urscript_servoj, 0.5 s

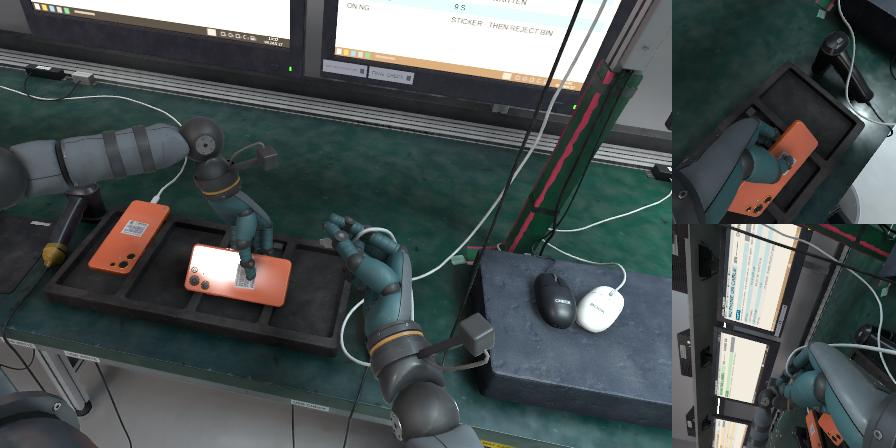R joints 26 70 -57 115 -123 -28 -67, 438 -114 1051, 14 93 35, 98 -8 -17, 0, tips 9 45 123, 17 50 125, 7 45 62, -10 43 56, -22 42 51. L joints 61 23 -64 68 75 -78 42, 475 42 847, -58 -32 -75, -81 13 57, 3, tips 18 -46 122, 22 -67 127, 4 -61 126, -13 -58 122, -25 -51 106. Torso joints 730. Camera 70 -272 1409, 69 29 -66, 45 -89 8
servoj([0.4482, 1.2161, -0.9982, 1.9989, -2.1514, -0.4818, -1.1649]) # right
rq_move(255) # right
set_thumb([0.009, 0.045, 0.123]) # right
set_index([0.017, 0.050, 0.125]) # right
set_middle([0.007, 0.045, 0.062]) # right
set_ring([-0.010, 0.043, 0.056]) # right
set_little([-0.022, 0.042, 0.051]) # right
servoj([1.0585, 0.4087, -1.1168, 1.1857, 1.3083, -1.3621, 0.7268]) # left
rq_move(247) # left
set_thumb([0.018, -0.046, 0.122]) # left
set_index([0.022, -0.067, 0.127]) # left
set_middle([0.004, -0.061, 0.126]) # left
set_ring([-0.013, -0.058, 0.122]) # left
set_little([-0.025, -0.051, 0.106]) # left
set_torso([0.730])

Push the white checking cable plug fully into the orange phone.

set_thumb([0.016, 0.059, 0.118]) # right
set_index([0.019, 0.037, 0.119]) # right
servoj([1.0579, 0.4124, -1.1165, 1.1894, 1.3072, -1.3636, 0.7274]) # left
rq_move(255) # left
set_thumb([0.018, -0.058, 0.117]) # left
set_index([0.022, -0.059, 0.126]) # left
set_middle([0.004, -0.058, 0.125]) # left
set_little([-0.024, -0.049, 0.106]) # left
